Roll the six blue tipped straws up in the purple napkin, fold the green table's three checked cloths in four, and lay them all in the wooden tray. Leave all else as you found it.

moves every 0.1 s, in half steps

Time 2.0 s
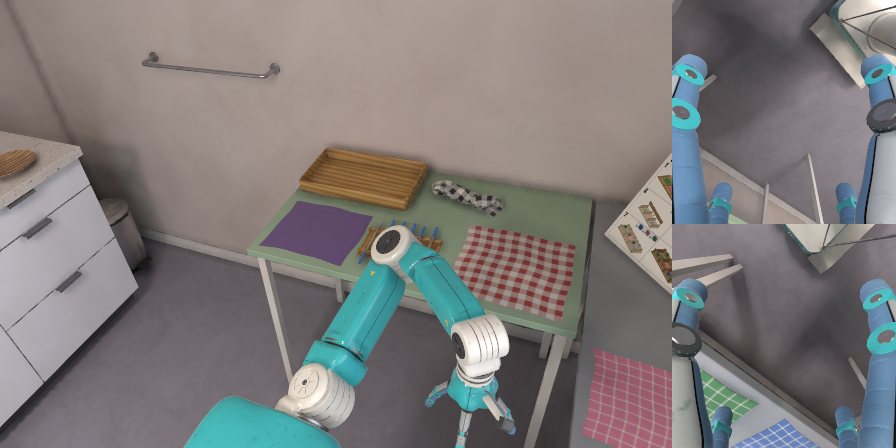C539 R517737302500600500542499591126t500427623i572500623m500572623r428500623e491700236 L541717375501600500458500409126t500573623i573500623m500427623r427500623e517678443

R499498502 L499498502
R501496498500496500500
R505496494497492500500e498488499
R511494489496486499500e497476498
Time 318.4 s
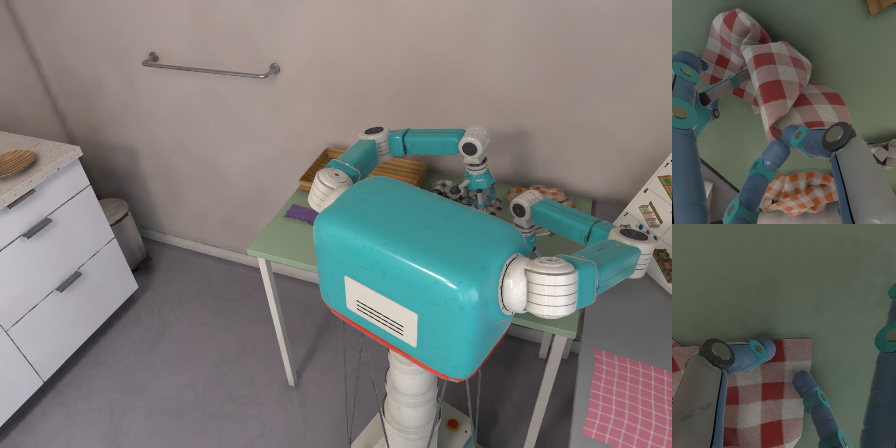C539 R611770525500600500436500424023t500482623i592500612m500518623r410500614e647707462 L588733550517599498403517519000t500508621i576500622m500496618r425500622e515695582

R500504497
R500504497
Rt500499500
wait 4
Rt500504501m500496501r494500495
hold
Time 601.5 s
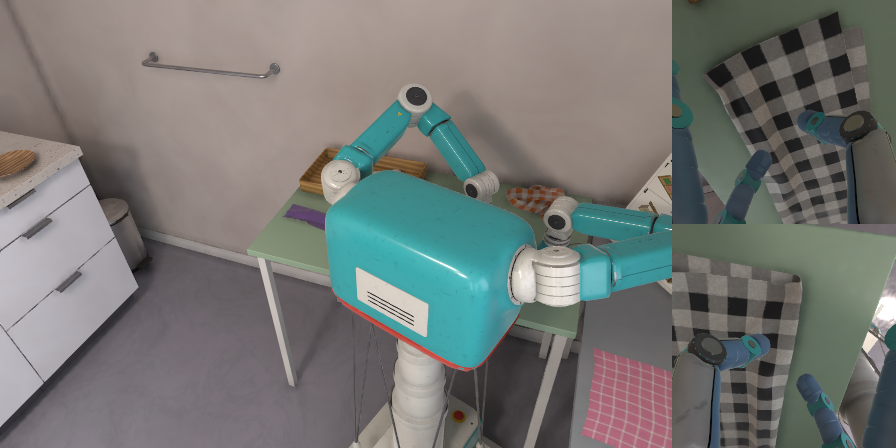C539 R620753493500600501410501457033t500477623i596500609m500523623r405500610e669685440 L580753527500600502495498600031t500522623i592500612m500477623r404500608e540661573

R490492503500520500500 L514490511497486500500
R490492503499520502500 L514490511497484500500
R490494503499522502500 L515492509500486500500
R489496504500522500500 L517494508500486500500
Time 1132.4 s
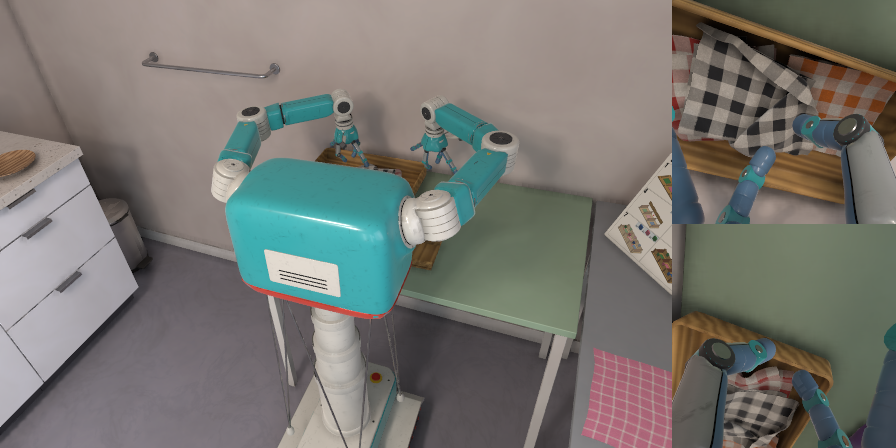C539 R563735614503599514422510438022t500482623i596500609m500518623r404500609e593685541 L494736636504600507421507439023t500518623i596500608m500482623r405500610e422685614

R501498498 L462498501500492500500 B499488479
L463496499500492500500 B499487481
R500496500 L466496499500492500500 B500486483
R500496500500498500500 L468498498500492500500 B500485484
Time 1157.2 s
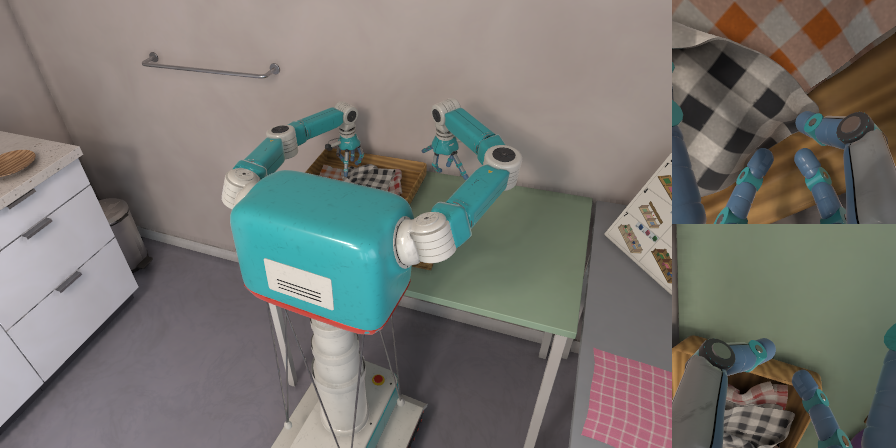C539 R571735608503599513418510443022t500482623i596500609m500518623r404500609e593691533 L495763671502600506403500526028t500521624i592500612m500479623r479500623e441705618

L500506503503502500500i507500494
L502508501503502500500
L500508500
L500508500
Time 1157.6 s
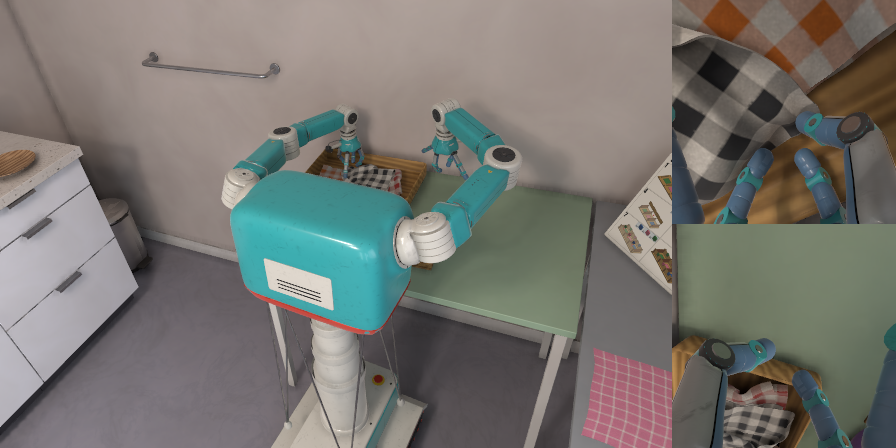C539 R571735608503599513418510443022t500482623i596500609m500518623r404500609e593691533 L495766671502600507404500527028t500521624i598500607m500479623r479500623e442707617

L500508500
L500508500
L500504500
L498500499
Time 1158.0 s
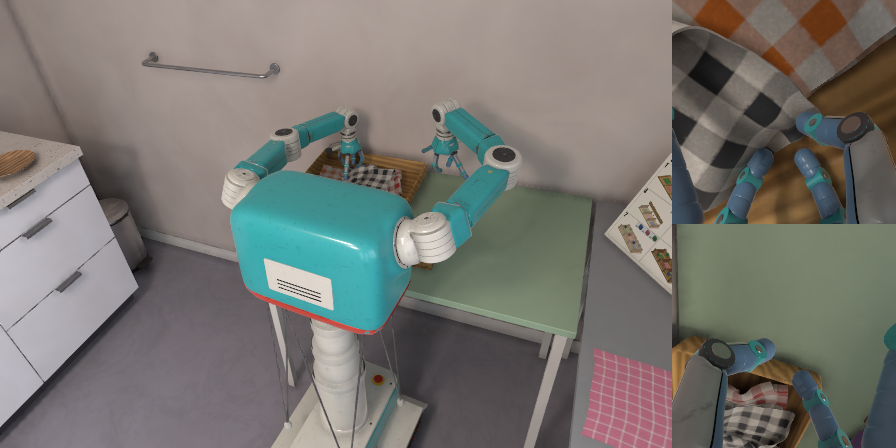C539 R571735608503599513418510443022t500482623i596500609m500518623r404500609e593691533 L496768672502600507404500527028t500521624i598500606m500479623r479500623e444708617

L498498499
hold
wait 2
L500498497
L500502497
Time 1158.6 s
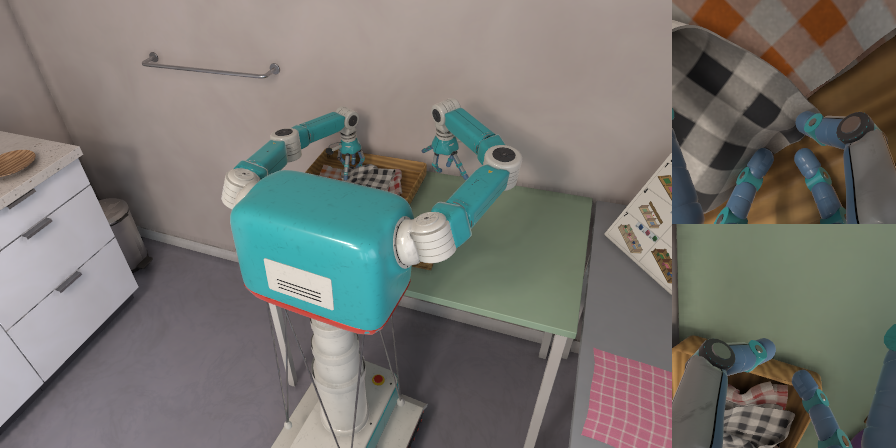C539 R571735608503599513418510443022t500482623i596500609m500518623r404500609e593691533 L496768672502600507404500527028t500521624i598500606m500479623r479500623e444708616

L498504499
L500504500
L500504500
L498504499
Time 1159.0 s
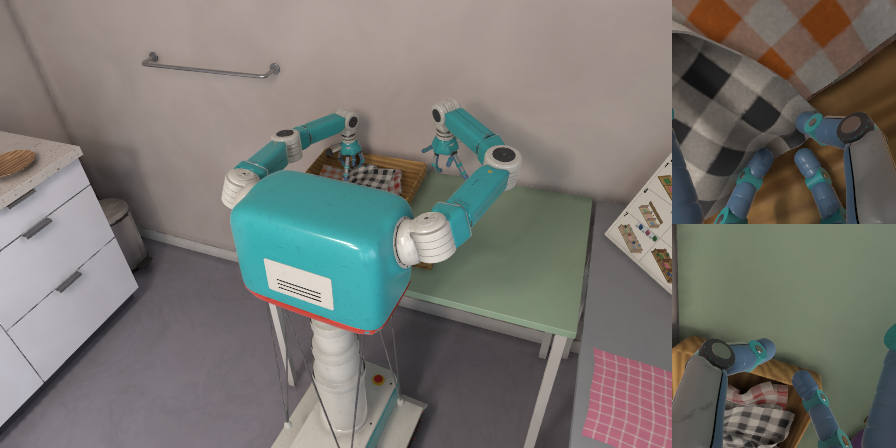C539 R571735608503599513418510443022t500482623i596500609m500518623r404500609e593691533 L496770672502600507404500527028t500521624i599500606m500479623r479500623e444709616

L498504499
L501504498
L501504498
hold
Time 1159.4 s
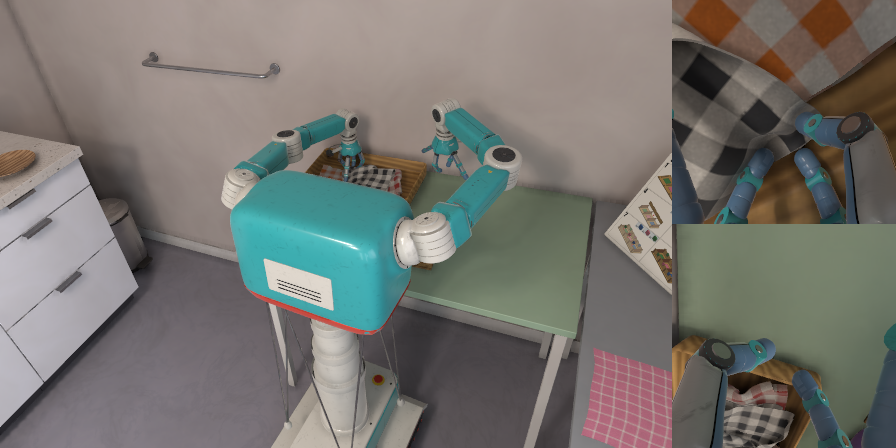C539 R571735608503599513418510443022t500482623i596500609m500518623r404500609e593691533 L495770672502600507404500527027t500520623i599500606m500480623r479500623e445709616

hold
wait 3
Lt500495500m500505500
Lt500490499m500508498
Lt500485495m500511495
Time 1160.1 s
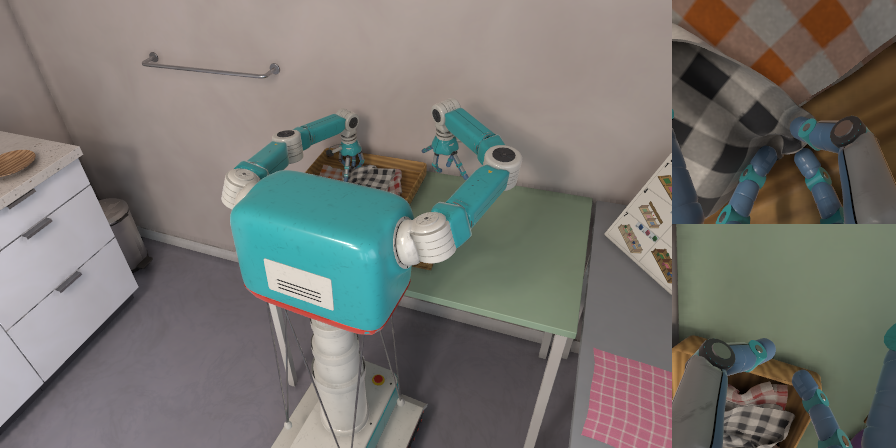C539 R571735608503599513418510443022t500482623i596500609m500518623r404500609e593691533 L496770672502600507404500527015t500513622i599500606m500485622r479500623e445709616

Lt500484493m500511495
L500502497t500485492m500510494
Lt500487492m500510494
Lt500486492
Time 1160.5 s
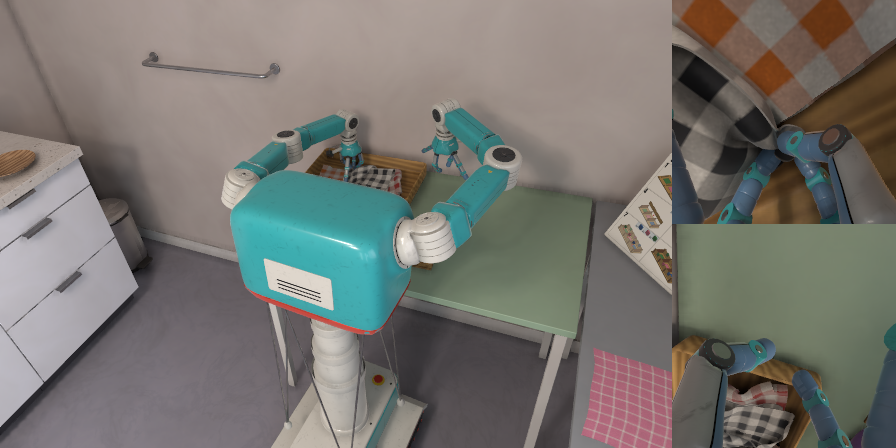C539 R571735608503599513418510443022t500482623i596500609m500518623r404500609e593691533 L496771672502600507404500527000t500503618i599500606m500489619r479500623e445709616

Lt500486491
Lt500485490m500510494
Lt500486489m500510494
hold
Lm500510494
L498496499
hold
L500494497
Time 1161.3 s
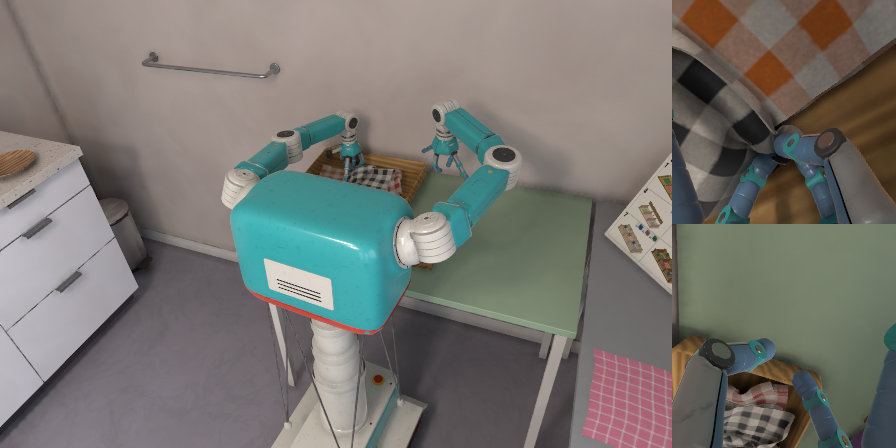C539 R571735608503599513418510443022t500482623i596500609m500518623r404500609e593691533 L495771672502600507404500527000t500500618i599500606m500486619r479500623e445709616

L501490496m500510494
L501486496
L499484494
L499482494t500488490
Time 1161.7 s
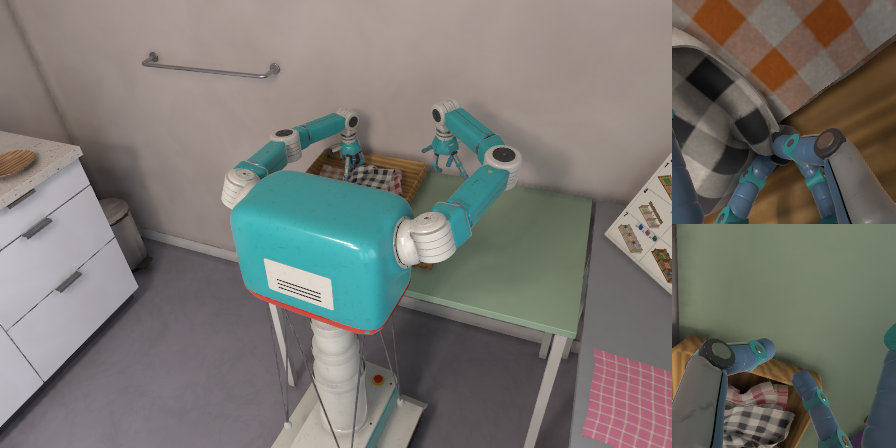C539 R571735608503599513418510443022t500482623i596500609m500518623r404500609e593691533 L496769671502600507404500527000t500499617i599500606m500485618r479500623e443708617

L501482493m500510495
L502482491t500489490
L502482491t500489490
L502482491m500510495
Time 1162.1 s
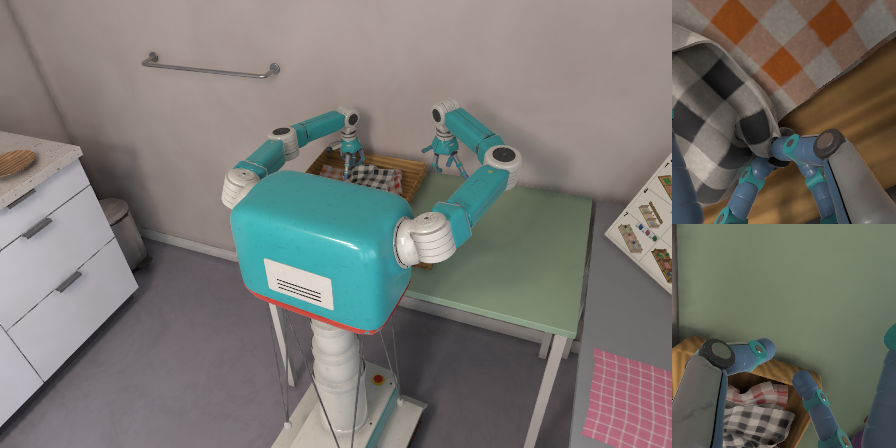C539 R571735608503599513418510443022t500482623i596500609m500518623r404500609e593691533 L496765670502600507404500527000t500498616i599500606m500485619r479500623e441707617

L501484493
L502486494
L502488494m500510495
L502490494
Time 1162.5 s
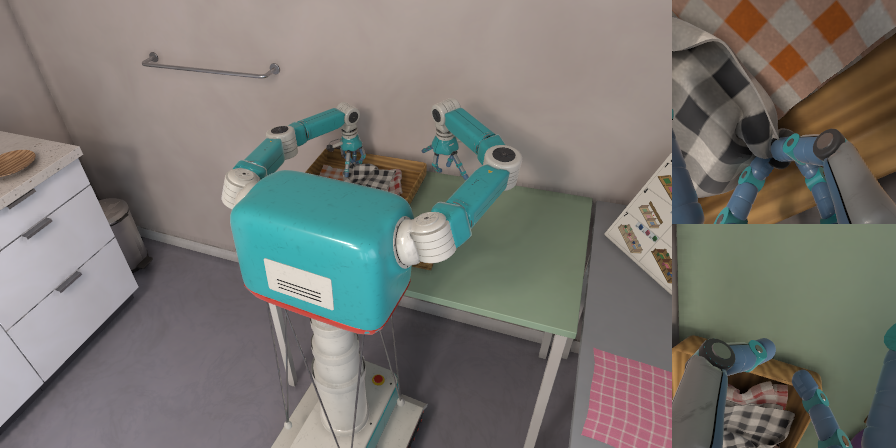C539 R571735608503599513418510443022t500482623i596500609m500518623r404500609e593691533 L497763669502600507404500527000t500497616i599500606m500484619r479500623e441706618

hold
hold
Lm500510495
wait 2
L500494497m500510495
L502490494
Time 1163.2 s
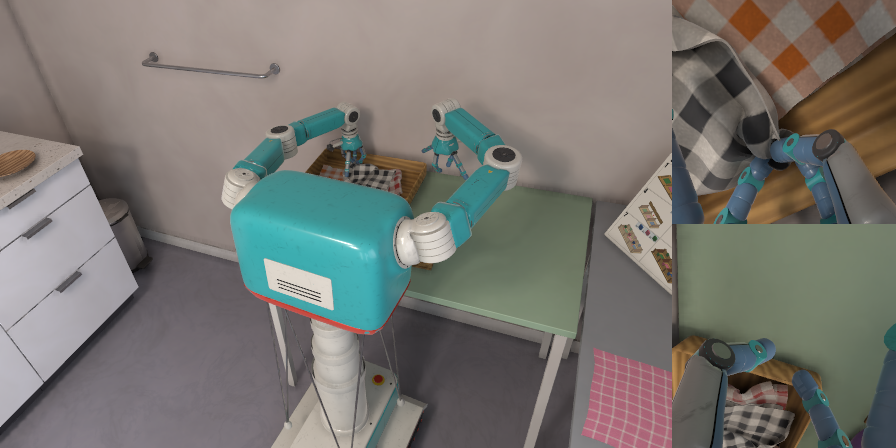C539 R571735608503599513418510443022t500482623i596500609m500518623r404500609e593691533 L497762669502600507404500527000t500496615i599500606m500484618r479500623e440705618

L505486491m500510495
L506482489497500500500
L509478489
L511476486
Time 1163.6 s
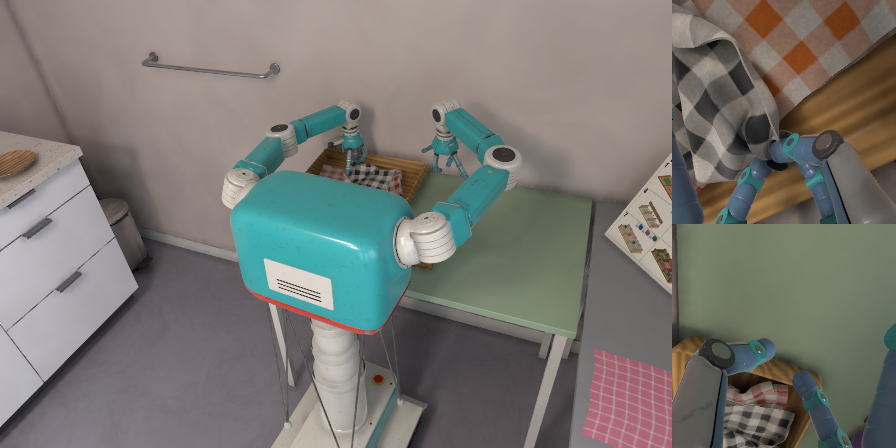C539 R571735608503599513418510443022t500482623i596500609m500518623r404500609e593691533 L498760667502600506404500527000t500496615i599500606m500484618r479500623e441704618

L512476484499502502500m500509496
L511476483
L512476484
L512478484
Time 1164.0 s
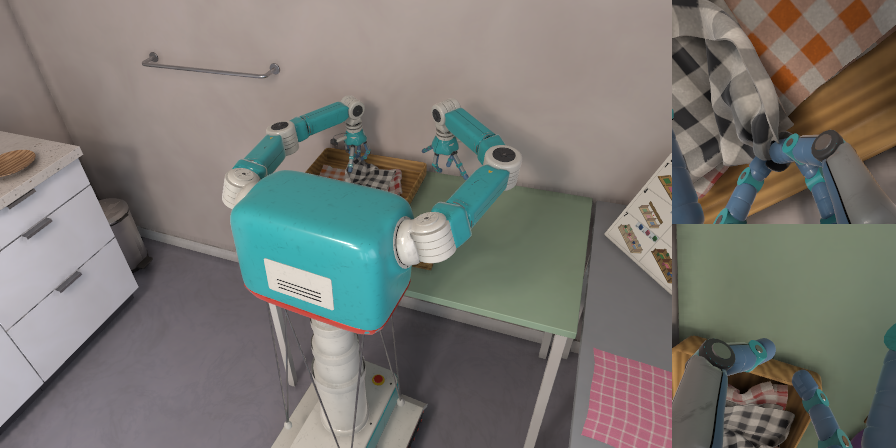C539 R571735608503599513418510443022t500482623i596500609m500518623r404500609e593691533 L501754664501600505404500528000t500496615i599500606m500483619r479500623e442702618

L515480481498500499500
L518482481
L516484482
L516484482
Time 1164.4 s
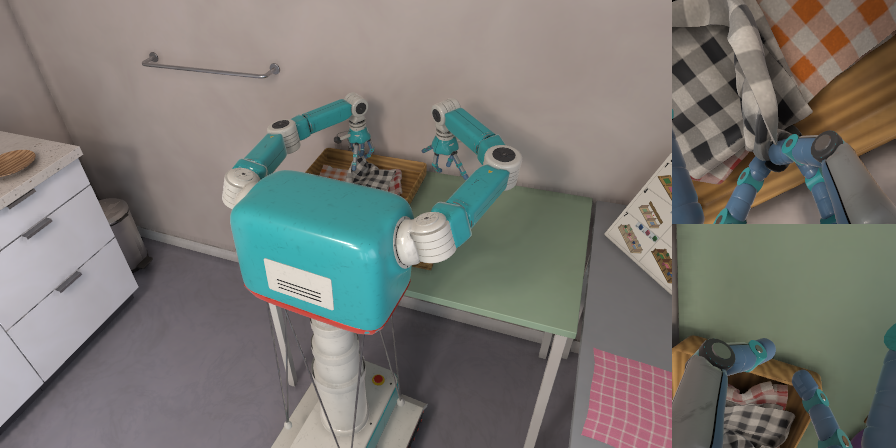C539 R571735608503599513418510443022t500482623i596500609m500518623r404500609e593691533 L505751660502600505404500528000t500495614i599500606m500483619r479500623e443700617

L518484481
L516484479
L516486479
L514490478
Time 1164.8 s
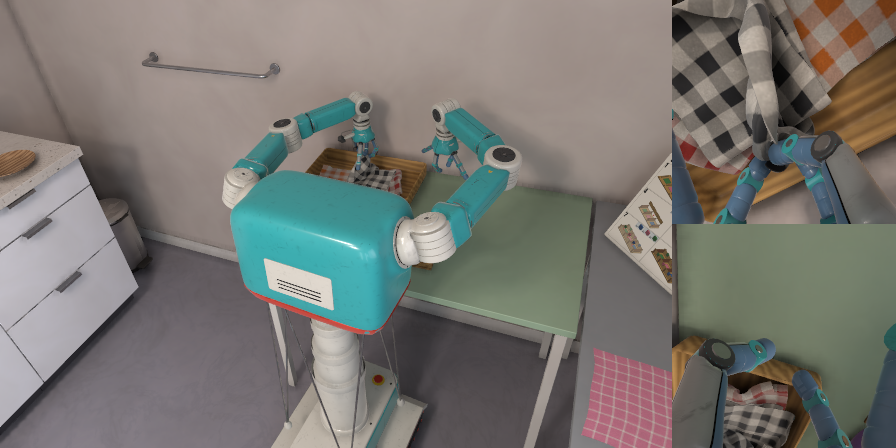C539 R571735608503599513418510443022t500482623i596500609m500518623r404500609e593691533 L508748656502600505404500528000t500495614i599500606m500483619r479500623e445699617

L516494477
L514498475
L514500473
L514502473
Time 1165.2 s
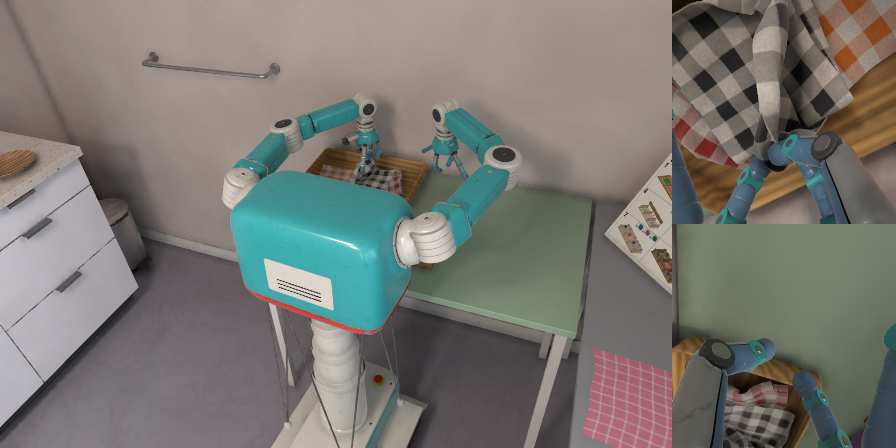C539 R571735608503599513418510443022t500482623i596500609m500518623r404500609e593691533 L512748651502600505404500528000t500495614i599500606m500483619r479500623e445700616

L515500474e508496499
L512500474
L511500473
L510502475
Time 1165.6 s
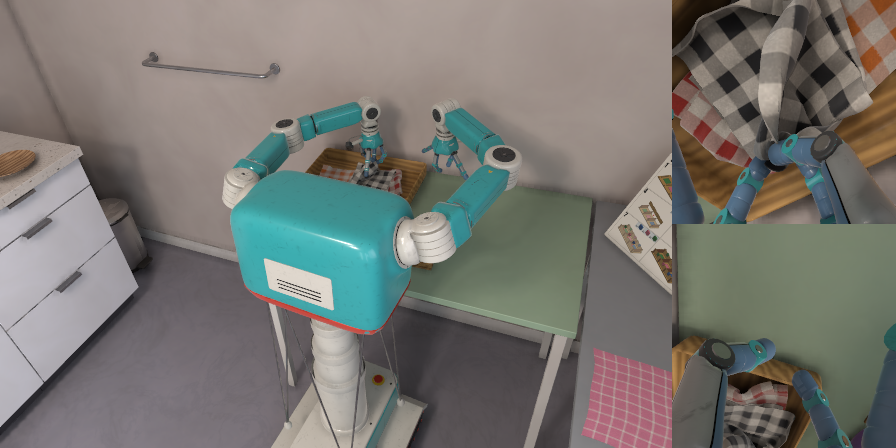C539 R571735608503599513418510443022t500482623i596500609m500518623r404500609e593691533 L514749646502600505404500528000t500495614i599500606m500483619r479500623e446700616

L510504475
L509506472
L506506472
L505506474
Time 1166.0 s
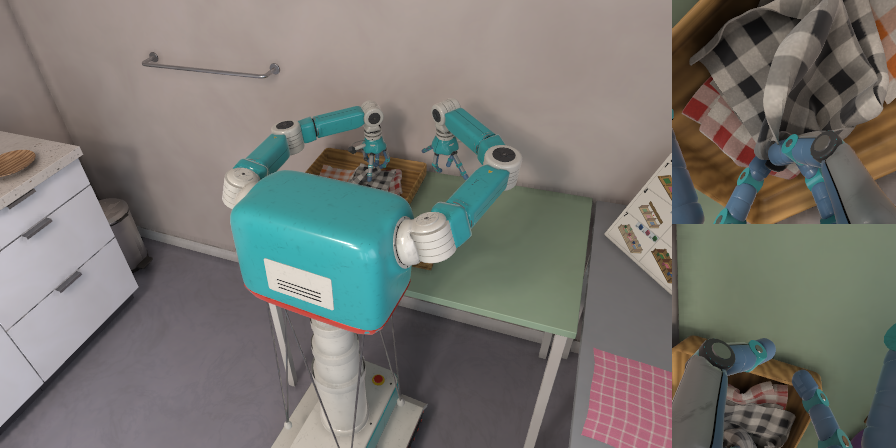C539 R571735608503599513418510443022t500482623i596500609m500518623r404500609e593691533 L517751640502600505404500528000t500495614i599500606m500483619r479500623e446701616

L506506472
L505506471
L504506472
L501508473
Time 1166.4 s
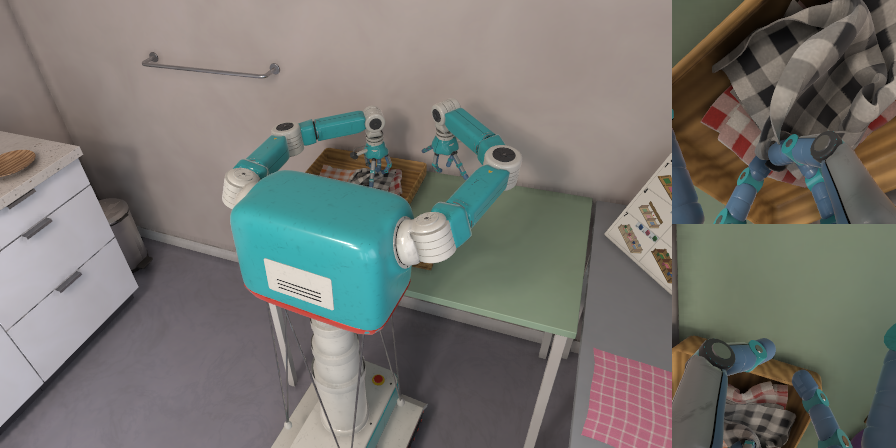C539 R571735608503599513418510443022t500482623i596500609m500518623r404500609e593691533 L518753634502600505404500528000t500495614i599500606m500483619r479500623e446703616

L500508474499500502500
L497508478
L498506480
L498504486
